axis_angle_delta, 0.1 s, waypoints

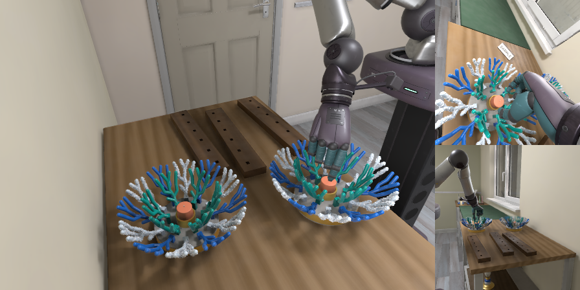R 433 164 107, 0 0 -100, 64 77 0, 27, tips 15 18 124, 15 76 125, 6 43 74, -10 40 66, -21 40 59. Base. Camera 810 531 508, -25 -78 -57, -94 34 -6

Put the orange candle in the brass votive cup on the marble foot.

position: 0.0 0.1 9.0; rotation: 0.94 -0.34 0.11 0.1; gripper: 2.7; thumb: 0.0 0.0 0.0; index: 0.0 0.1 0.0; middle: 0.0 0.0 -0.1; ring: 0.0 0.0 0.0; little: 0.0 0.0 0.0
base: 0.0 0.0 0.0
